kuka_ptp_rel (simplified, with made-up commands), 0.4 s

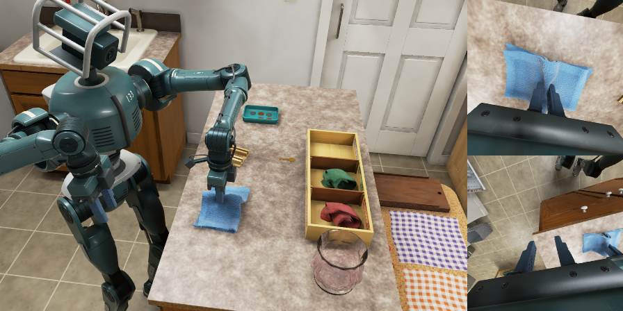R joints 132 59 -103 106 -66 97 -161, 419 -269 212, 15 8 -99, -47 88 0, 38. L joints 105 20 -102 87 104 -84 91, 489 58 51, 1 0 -100, -44 90 0, 10. Torso joints 473. Base. Camera 1054 -611 900, -48 62 -62, 78 62 1

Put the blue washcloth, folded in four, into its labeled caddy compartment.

R: PTP_REL {A1 -0.07, A2 0.01, A3 -0.04, A4 0.04, A5 -0.06, A6 -0.08, A7 0.00}
L: PTP_REL {A1 6.09, A2 -0.88, A3 2.87, A4 -3.70, A5 5.40, A6 -6.32, A7 -2.06}
L: GRIP(5.4)
